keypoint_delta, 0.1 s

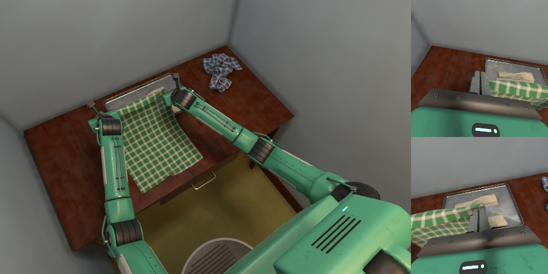R -99 962 770, -45 61 65, 82 1 57, 2. L -362 933 608, -45 60 66, 83 0 56, 2. Base. Camera 1996, 8 87 49, 100 -9 0

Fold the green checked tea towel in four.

R504508495499506493506506498 L508507489507507498499507493 B500500500
